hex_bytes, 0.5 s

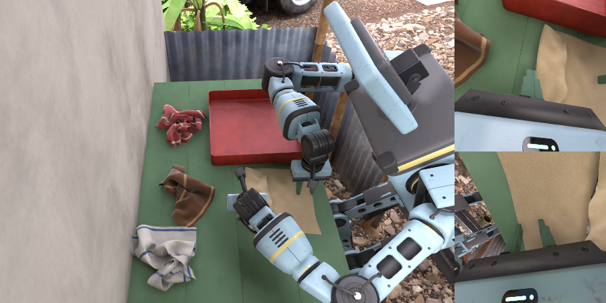R 247 949 713, -1 100 -1, -100 -1 -6, 33. L 53 940 672, -3 76 65, 100 0 5, 0. Base. Camera 974, 0 73 68, 100 0 0

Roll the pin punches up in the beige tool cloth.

8007F88C2800800800B337C6809899800800800FFF800800800
